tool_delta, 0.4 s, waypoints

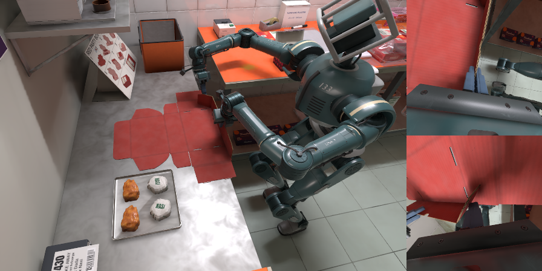R 29 734 1007, 21 89 -39, -18 43 88, 0. L 106 727 792, -9 91 41, 98 0 22, 3. Base. Camera 1588, 2 71 70, 100 -3 0

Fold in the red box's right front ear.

R522450521499502499500 L499501502499500501497 B500500500
